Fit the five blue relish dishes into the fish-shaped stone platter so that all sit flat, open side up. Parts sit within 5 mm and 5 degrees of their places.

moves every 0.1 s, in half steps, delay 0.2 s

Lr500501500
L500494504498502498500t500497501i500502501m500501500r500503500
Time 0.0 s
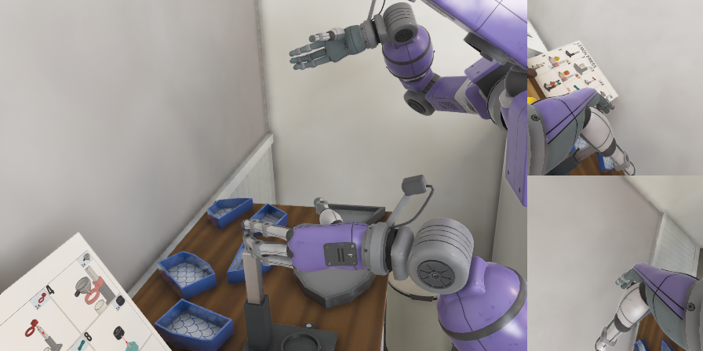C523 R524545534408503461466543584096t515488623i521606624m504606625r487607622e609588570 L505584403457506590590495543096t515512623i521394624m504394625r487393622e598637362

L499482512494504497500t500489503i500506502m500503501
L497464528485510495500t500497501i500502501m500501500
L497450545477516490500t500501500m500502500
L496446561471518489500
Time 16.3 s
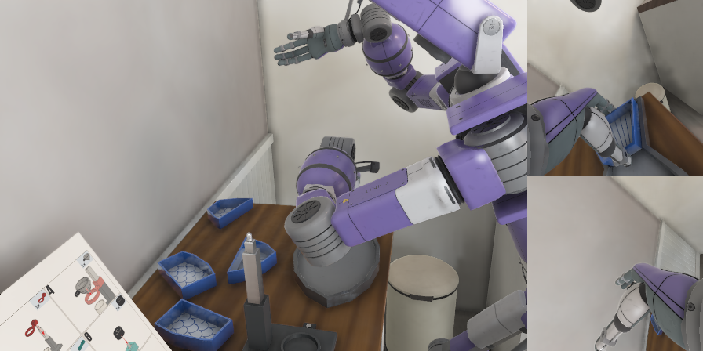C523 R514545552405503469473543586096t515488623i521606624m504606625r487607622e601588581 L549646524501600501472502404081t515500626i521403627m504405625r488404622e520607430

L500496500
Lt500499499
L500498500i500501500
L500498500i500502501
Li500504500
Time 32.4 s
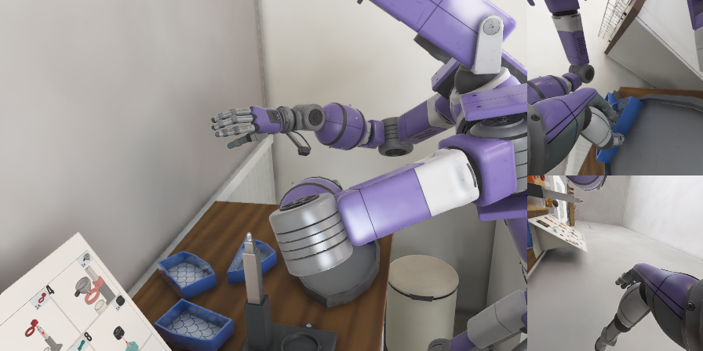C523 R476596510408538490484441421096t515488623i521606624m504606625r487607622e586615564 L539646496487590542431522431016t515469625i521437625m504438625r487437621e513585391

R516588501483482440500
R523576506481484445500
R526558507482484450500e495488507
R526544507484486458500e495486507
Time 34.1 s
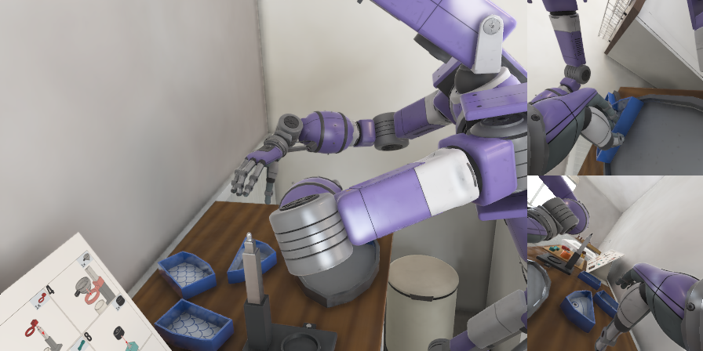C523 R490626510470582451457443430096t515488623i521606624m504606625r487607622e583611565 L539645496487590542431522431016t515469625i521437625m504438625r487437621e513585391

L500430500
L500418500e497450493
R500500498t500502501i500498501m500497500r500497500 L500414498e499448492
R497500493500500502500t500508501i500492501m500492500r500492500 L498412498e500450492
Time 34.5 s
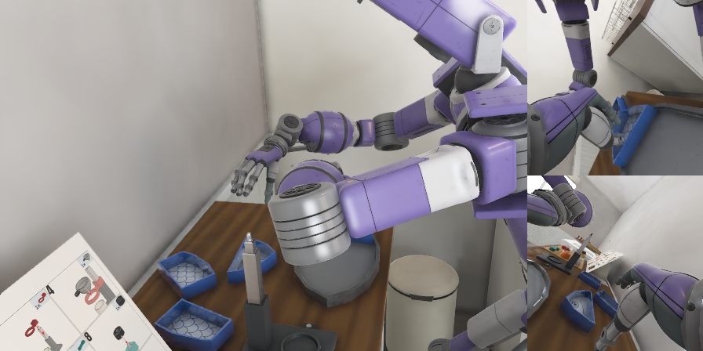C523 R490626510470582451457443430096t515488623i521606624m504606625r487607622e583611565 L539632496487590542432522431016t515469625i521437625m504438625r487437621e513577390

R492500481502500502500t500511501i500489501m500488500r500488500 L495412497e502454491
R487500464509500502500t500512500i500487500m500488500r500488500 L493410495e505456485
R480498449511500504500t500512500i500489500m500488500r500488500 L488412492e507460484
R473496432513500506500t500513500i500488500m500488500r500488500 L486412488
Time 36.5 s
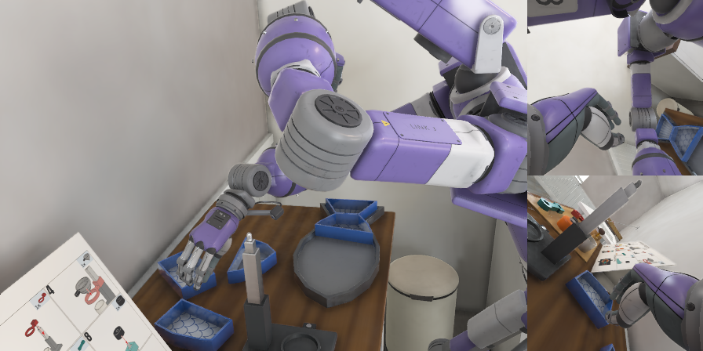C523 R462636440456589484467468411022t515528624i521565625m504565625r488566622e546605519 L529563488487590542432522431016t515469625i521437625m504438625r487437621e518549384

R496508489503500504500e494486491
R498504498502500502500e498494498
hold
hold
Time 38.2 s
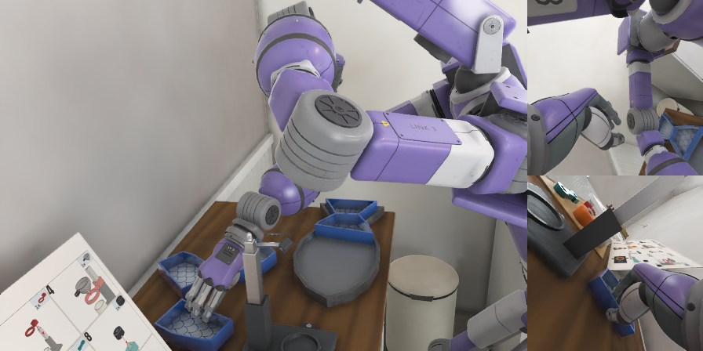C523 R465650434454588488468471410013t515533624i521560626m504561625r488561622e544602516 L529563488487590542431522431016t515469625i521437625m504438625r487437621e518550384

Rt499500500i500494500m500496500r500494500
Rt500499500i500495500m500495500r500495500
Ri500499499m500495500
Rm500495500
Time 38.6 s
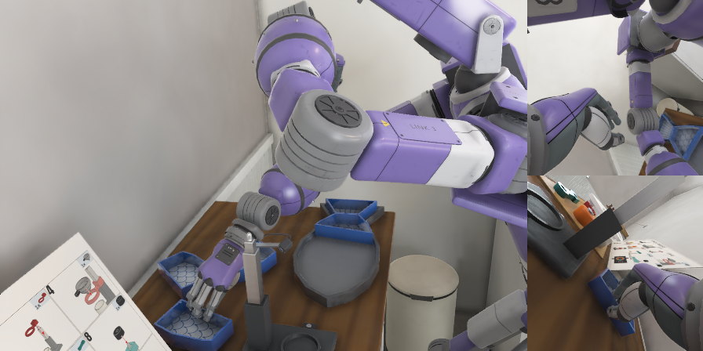C523 R465650434454588488468471410005t515536625i521554626m504556625r488553622e544602515 L529563488487590542432522431016t515469625i521437625m504438625r487437621e518550384

Rt502516495i499490496m500498498r500496500
Rt503529488i498482493m500496496
R500498500t505538480i498477489m501493494
R500490500t504536481i496477489m501492495r501492496
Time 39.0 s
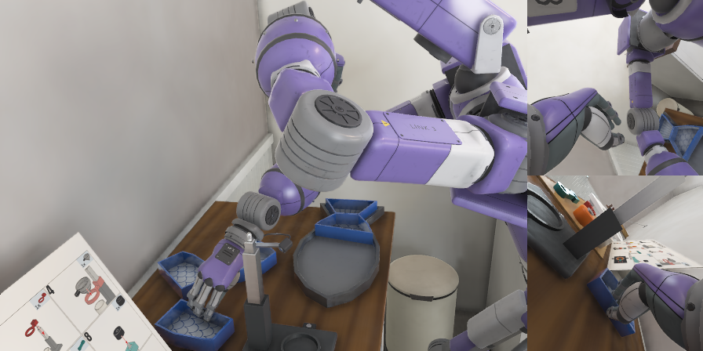C523 R465650434454588488468471410001t515536624i521552625m504552625r487550622e544602515 L529563488487590542431522431016t515469625i521437625m504438625r487437621e518550384

R501478504i494479490r502489495
R499454516498492500500i496478489
R502440534498484500500 L500500500
R514438554498472500500
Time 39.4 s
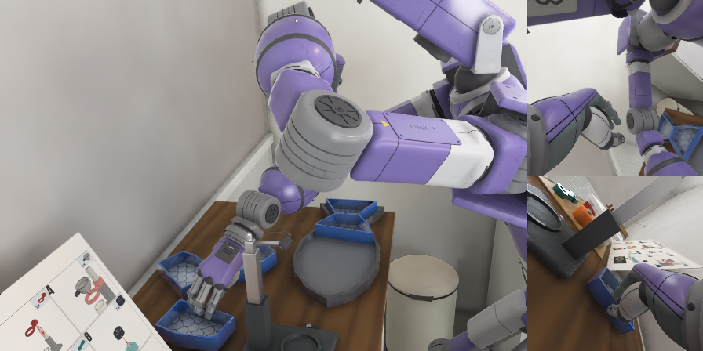C523 R465647435454588488468471410000t516538624i521552626m505551623r486548622e543600518 L529563488487590542432522431016t515469625i521437625m504438625r487437621e518550384

R534448571498464500500i497477488m500494497r502494497
R557464577498458500500
R577478573498458500500
R590490566498458500500
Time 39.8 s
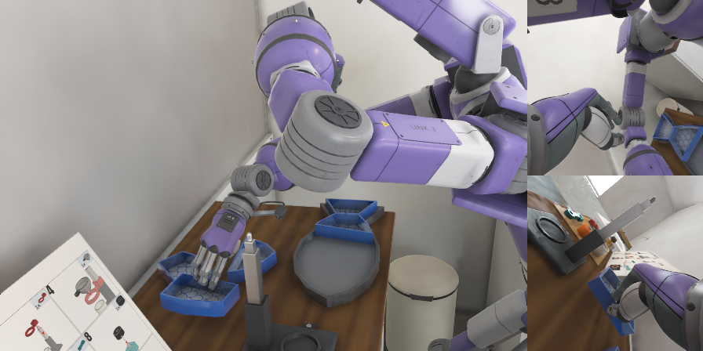C523 R470636446457588478487470405000t516538624i522551626m505551623r487548622e546597532 L529563488487590542432522431016t515469625i521437625m504438625r487437621e518550384

R593496560496458501500
R596502555496458501500t503535481r502493496e546518560
R601502552498458498500
R603500548498458498500
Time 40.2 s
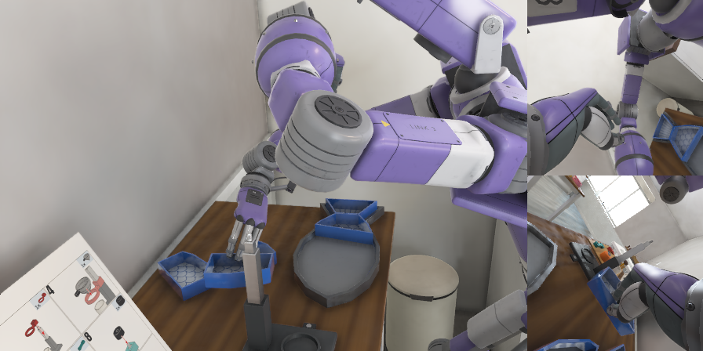C523 R488634459465587465516469406000t516538624i522551626m505551623r487548622e556602547 L529563488487590542431523431016t515469625i521437625m504438625r487437621e518550384

R602500546498458498500
R602500546498458498500m500495498
R600500544498458498500e537500536
R595500541497456496500e532498531
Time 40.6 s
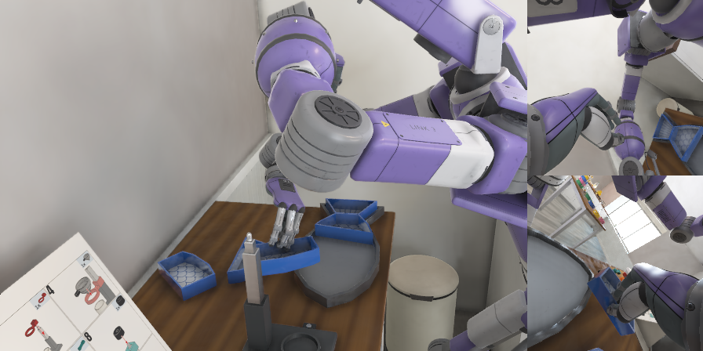C523 R509634469476586456542468415000t516538624i522551626m505551623r488548622e565604556 L529563488487590542431523431016t515469625i521437625m504438625r487437621e518550384

R589500538497456496500e524498522
R569500530498458498500e510500508
R549500523498458498500t502535482r502492495e495498497
R529500515499458496500
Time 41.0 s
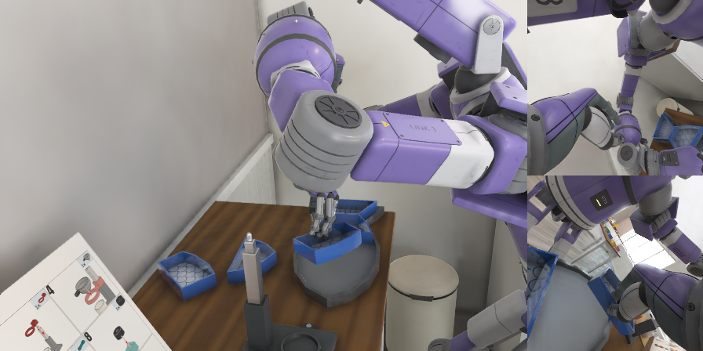C523 R529634477491586449565467432000t516538624i522551626m505551624r488548622e570603562 L529563488487590542431522431016t515469625i521437625m504438625r487437621e518550384

R513500506499458496500
R502500502500458498500
R498500498500460498500r501494496
R498500498500464498500
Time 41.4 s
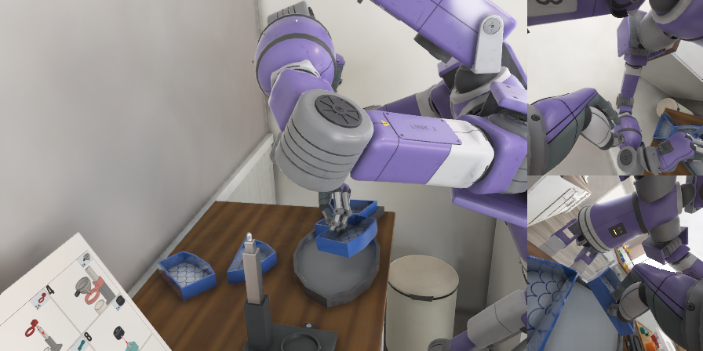C523 R535634479507585448582466455000t516538624i522551626m505551624r488548621e564603556 L529563488487590542432522431016t515469625i521437625m504438625r487437621e518550384

R498498498500468498500
R498498500500476498500
R498498500500486498500
R500500500500494500500
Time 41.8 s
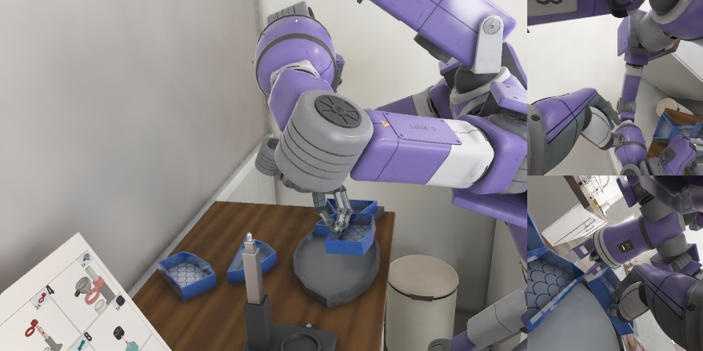C523 R535634479521585451591465477000t516538624i522551626m505551624r489548621e557602548 L529563488487590542432522431016t515469625i521437625m504438625r487437621e518550384

R500500500500498500500
R500498500
hold
Rt501535482r500495497
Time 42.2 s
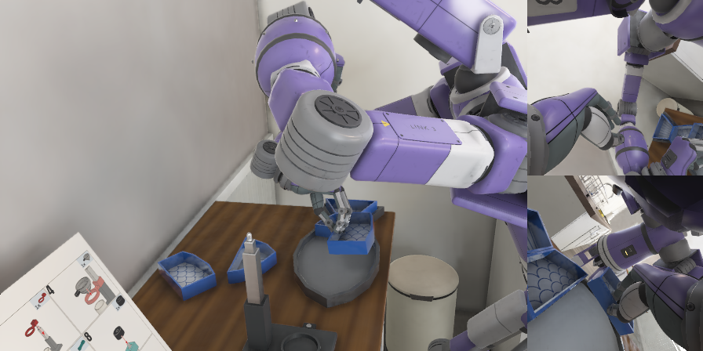C523 R534634479523585452591464481000t516538624i522551626m505551624r489548621e557602547 L529563488487590542431522431016t515469625i521437625m504438625r487437621e518550384

hold
R502500500500502502500
R504504499501504508500e507494513
R504508499503504516500
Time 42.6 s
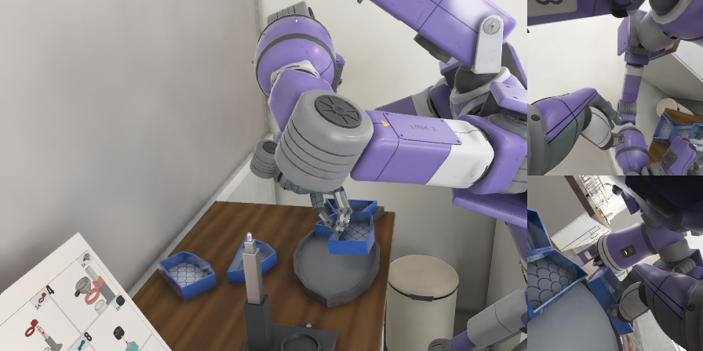C523 R534634479523585452591465480000t515538624i522551626m504551624r488548620e556602547 L529563488487590542431522431016t515469625i521437625m504438625r487437621e518550384

R504508499504504520500
R504516499503504514500
R504526499501504506500
R502532502
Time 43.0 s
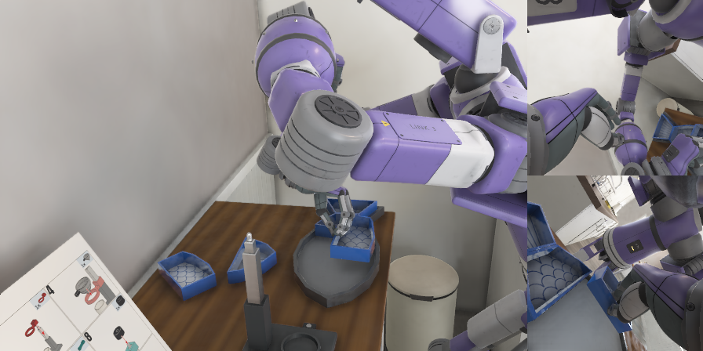C523 R535637479511588454594476476000t515538624i522551626m504552625r487548620e559602551 L529563488487590542431522431016t515469625i521437625m504438625r487437621e518550384

R501528504500500500500
R501520504
R503516504
R503514504
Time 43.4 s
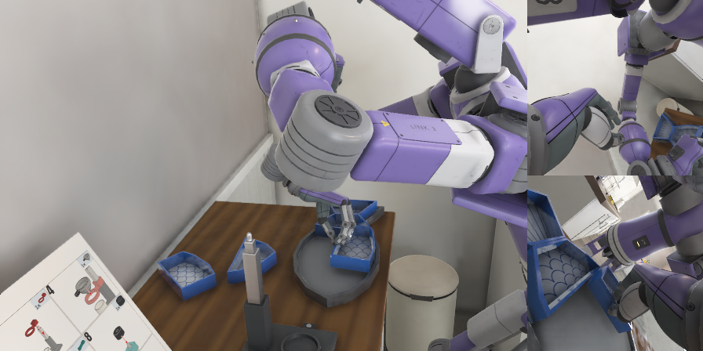C523 R535643480510588454594477476000t515538624i522551626m504552625r487548620e561604551 L529563488487590542432522431016t515469625i521437625m504438625r487437621e518550384

R503512504
R502510502t502535481r501498499
R502508500
R500506500
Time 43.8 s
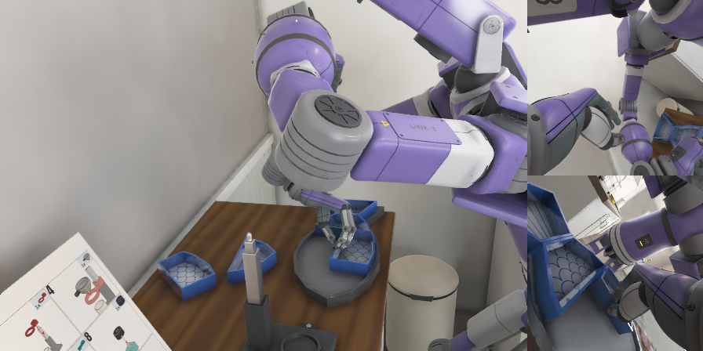C523 R535646480510588454594477476000t515538624i522551626m504551624r488547619e561606551 L529563488487590542432522431016t515469625i521437625m504438625r487437621e518550384

R500504500r500499500
R500504500
hold
hold
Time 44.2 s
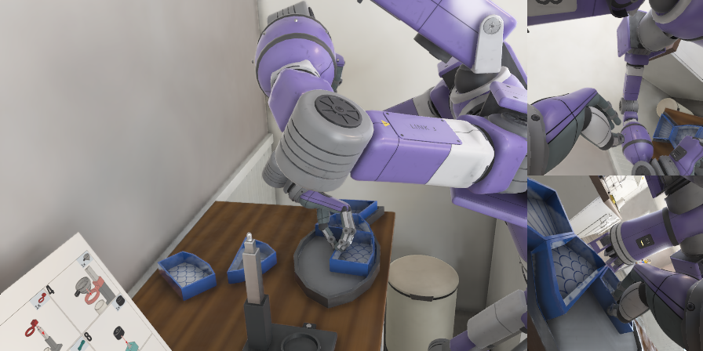C523 R535646480510588453594477476000t515538624i522551626m504551624r488547619e562606551 L529563488487590542431522431016t515469625i521437625m504438625r487437621e518550384

Rt501527488i498483492m500495497r501500500
R502498500t500510497i499494498m500498499r500499500e496492503
Rt500499500i501500500m500501500r500501500
R500496500t500499500i501501500m500501500
R500494500t500499500i501502500m500502500r500503500
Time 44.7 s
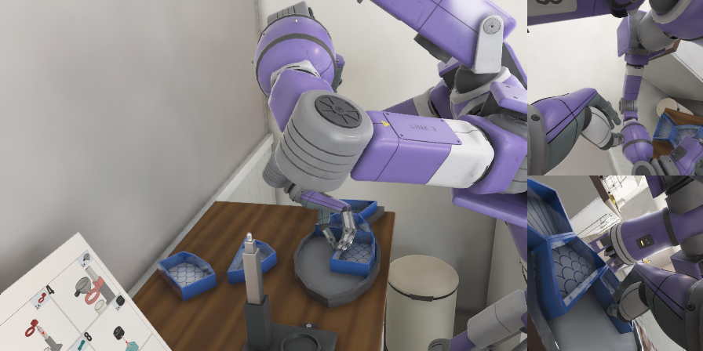C523 R536646480510588454594477476001t516536624i521552626m504552625r488547619e561605551 L529563488487590542432522431016t515469625i521437625m504438625r487437621e518550384

R500494500t500499500i500502500m500503500r500503500
Rt500495499i500507499m500506500r499508501
Rt499493499i500509499m500508500r500510502
Rt499496500r500511502
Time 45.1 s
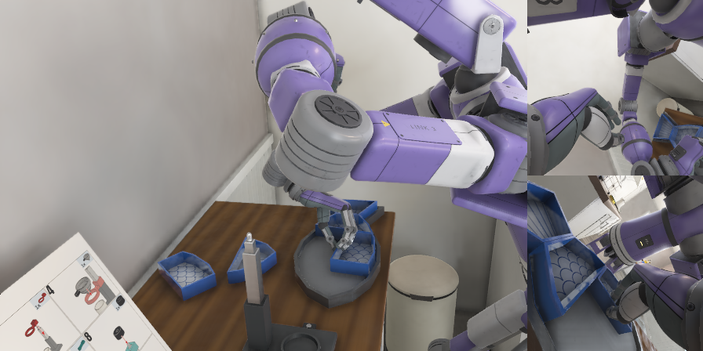C523 R536645480510588454594477476006t516534624i522555626m504556625r488551619e561605551 L529563488487590542432522431016t515469625i521437625m504438625r487437621e518550384

Rt500500501i500504500
R500498500m500502501r500504501
R498490500i499500500
R498480498500502500500t500498500i499503501m500503501r500504500
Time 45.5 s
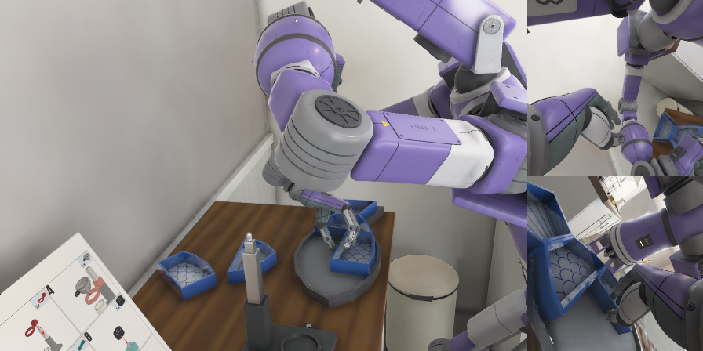C523 R536645480510588454594477476017t515531625i522563625m504562625r488562621e561605551 L529563488487590542431522431016t515469625i521437625m504438625r487437621e518550384

R494468499500508502500t500492500i500508500m500508500r500509500
R485460499498516502500t500486500i500513500m500514500r500514500
R473462499499526504500t500483500i500517500m500516500r500515500
R465474498499534504500t500482500i500518500m500517500r500517500
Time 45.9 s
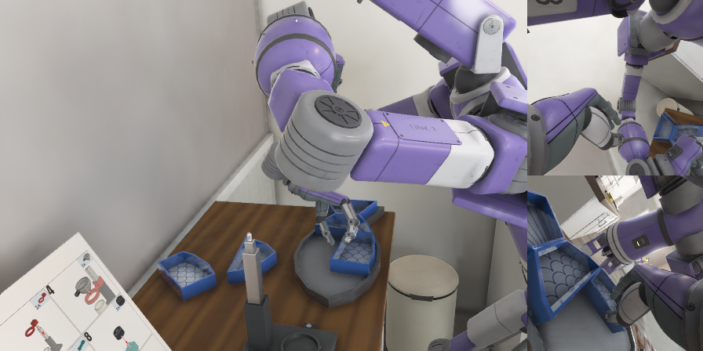C523 R534639480506588453593478471030t515524625i521570625m504570625r488571621e561603553 L529563488487590542431522431016t515469625i521437625m504438625r487437621e518550384

R457486498499538504500t500481500i500518500m500518500r500517500
R452496495499540504500t500481500i500517500m500519500r500517500e509494515
R448500496499540504500t500482499i500514500m500519500r500515500
R448500496499538506500t500486498i500510499m500514499r500514500
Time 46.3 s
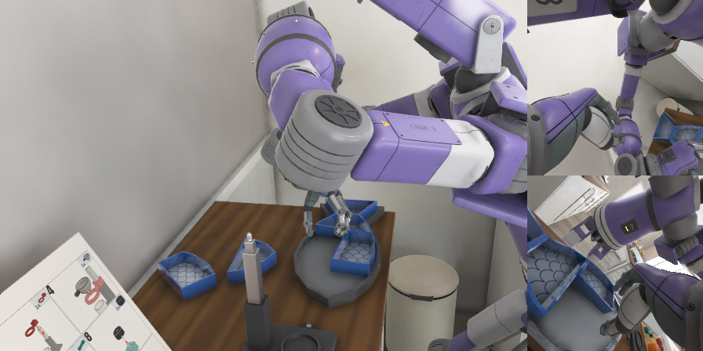C523 R525636479492588453583480448076t515501625i521593626m504592626r488592622e563601556 L529563488487590542432522431016t515469625i521437625m504438625r487437621e518550384

R450500495501538506500i500508498r500510500
R450500495501538506500
R450500495501538506500m500501500
R448500496501540506500i500501500
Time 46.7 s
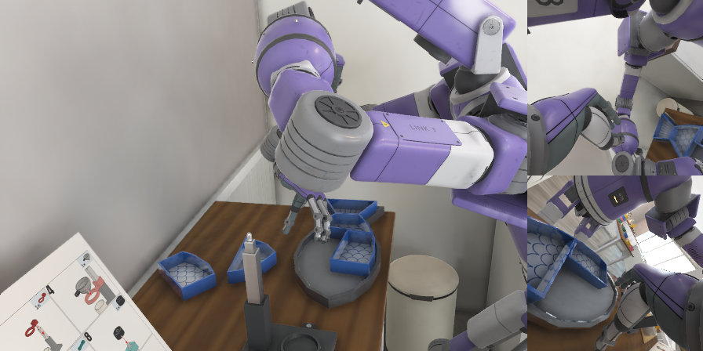C523 R514636478476588458566483427096t515488623i521605624m504606625r487606622e564601557 L529563488487590542432522431016t515469625i521437625m504438625r487437621e518550384

R448500494501540506500
R450500493501538506500e498492502
R450500493501538504500
R448498494501540504500
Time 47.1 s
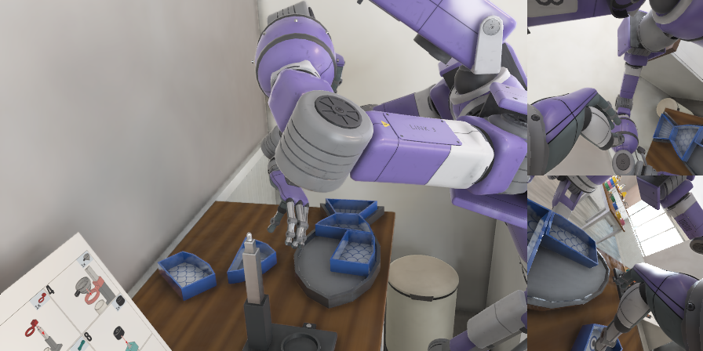C523 R502636478463587468543486411096t515487623i521606624m504606625r487607622e564601558 L529563488487590542431522431016t515469625i521437625m504438625r487437621e518550384

R448500494503538506500
R448498494503538506500
R448498494503538506500
R448500492503538504500
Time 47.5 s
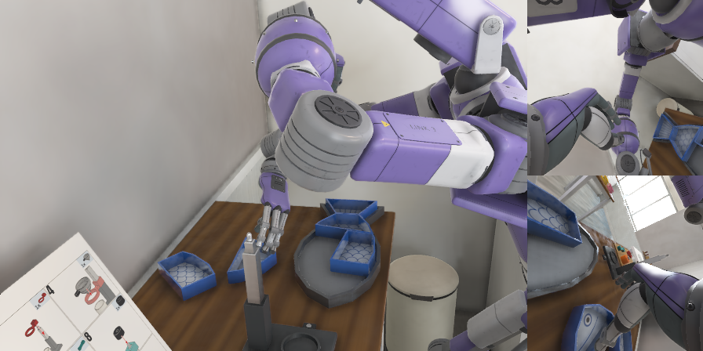C523 R491636477453586482517489402096t515487623i521606624m504606625r487607622e562599556 L529563488487590542431522431016t515469625i521437625m504438625r487437621e518550384

R448500492505538503500
R448500492505538503500
R448500494505540503500
R446500492505540503500
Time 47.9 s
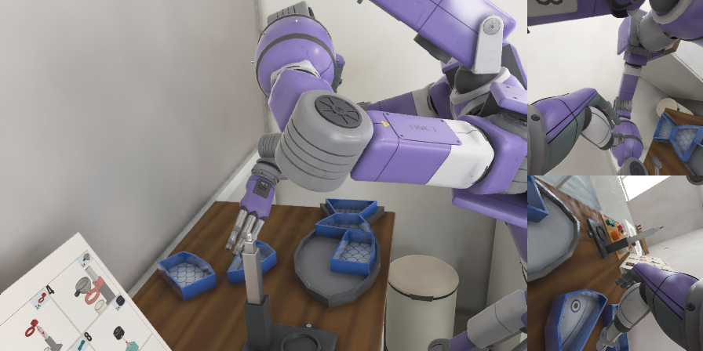C523 R480636476448586498490492401096t515487623i521606624m504606625r487607622e558598552 L529563488487590542432522431016t515469625i521437625m504438625r487437621e518550384

R446500492505540503500
R446500492505538503500e471498455
R446500492504538501500
R444500492504540501500
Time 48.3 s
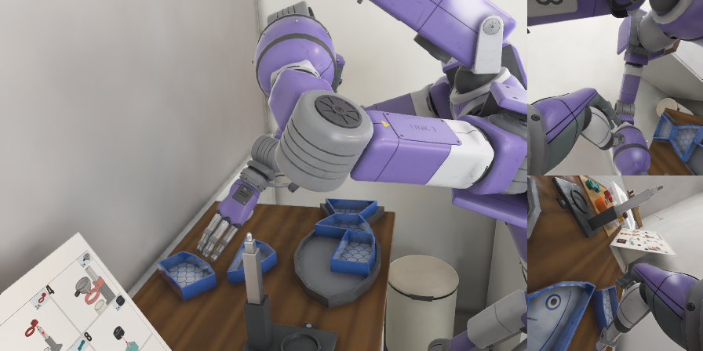C523 R468636475449585515463494407096t515487623i521606624m504606625r487607622e552598544 L529563488487590542432522431016t515469625i521437625m504438625r487437621e518550384

R446502494506540501500
R446502494506540501500
R450502493506538501500
R454504492506538501500
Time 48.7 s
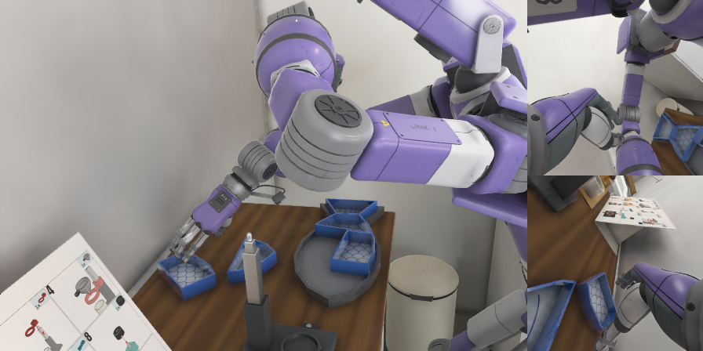C523 R457636474455584532438497421096t515487623i521606624m504606625r487607622e545598530 L529563488487590542432522431016t515469625i521437625m504438625r487437621e518550384

R462508495504536499500
R473512497504530499500e483482444
R485510499504522499500e489480463
R494506499502514500500e492484477
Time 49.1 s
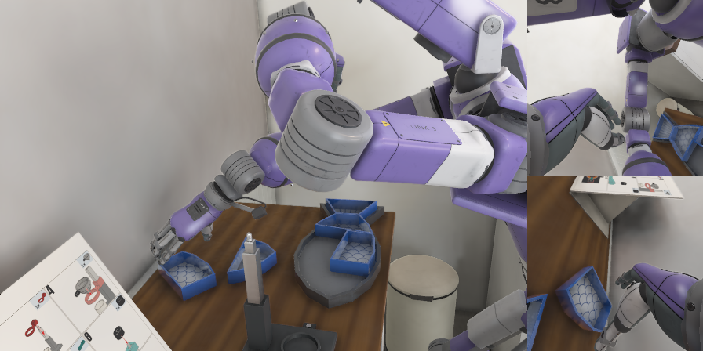C523 R449637473465583544421499439096t515487623i521606624m504606625r487607622e541595516 L529563488487590542431522431016t515469625i521437625m504438625r487437621e518550384

hold
hold
R500500500
hold
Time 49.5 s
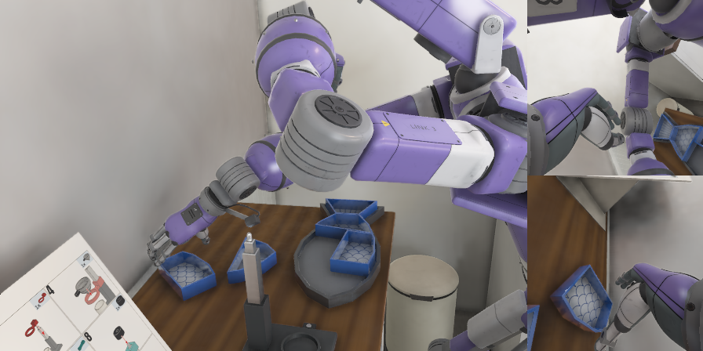C523 R448638473468582547417500444096t515487623i521606624m504606625r487607622e540593513 L529563488487590542431522431016t515469625i521437625m504438625r487437621e518550384

R502504498
R508518488e499502496
R516534479500502502500e499504492
R513538483e500508492
R508534490t500503501i500493501m500497500r500497500
R504528497t500505501i500491501m500495500r500495500
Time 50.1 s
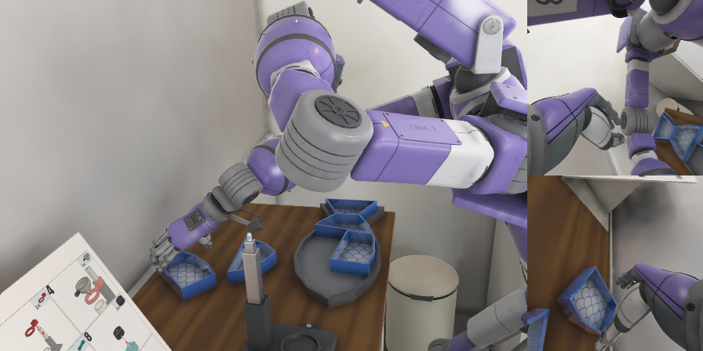C523 R450643471468582548417500445096t515487623i521606624m504606625r487607622e540594512 L529563488487590542432522431016t515469625i521437625m504438625r487437621e518550384

R500522500m500495500
R498514502t500505501i500495500m500494500r500496500
R500508500t499506500i500494500m500494500r500496500
Rt499506500i500494500m500495500r500496500
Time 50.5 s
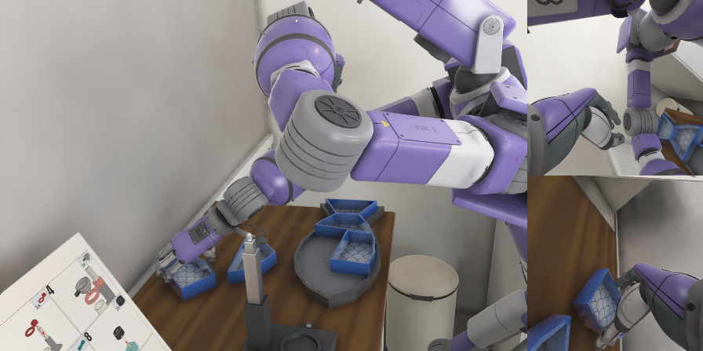C523 R451648470468582548417499445092t516492624i521597625m504602625r488602622e541596511 L529563488487590542432522431016t515469625i521437625m504438625r487437621e518550384

R500502500t500501500i500499500m500495500r500496500
Rt500499500m500495500r500496500
Rm500495500r500495500
Rt500505501i500496500m500499500r500494500
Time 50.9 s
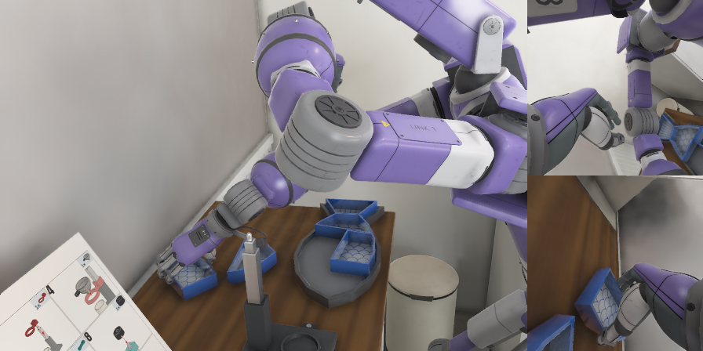C523 R451649470468582547417499445085t515495624i521594625m504596625r488597622e541597511 L529563488487590542431522431016t515469625i521437625m504438625r487437621e518550384

Rt500514502i500493501m500499500r500493500
Rt501521502i500490501m500497500
Rt501521502i500489501m500495500
Ri500487501m500493500
